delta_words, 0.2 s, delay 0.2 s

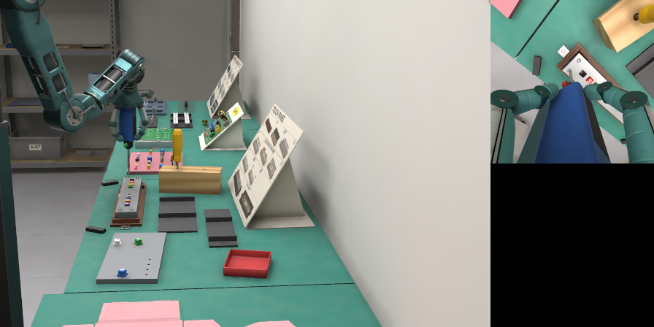R -353 462 2028, 0 100 0, 34 0 -94, 40, tips 0 -28 151, 21 12 151, -28 16 151. Base. Camera 638, 0 26 97, 100 -1 0

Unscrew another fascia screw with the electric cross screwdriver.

R right 26 down 4 away 3 tipaway 0 close 15t500529485i466480475m536479477 B500500500
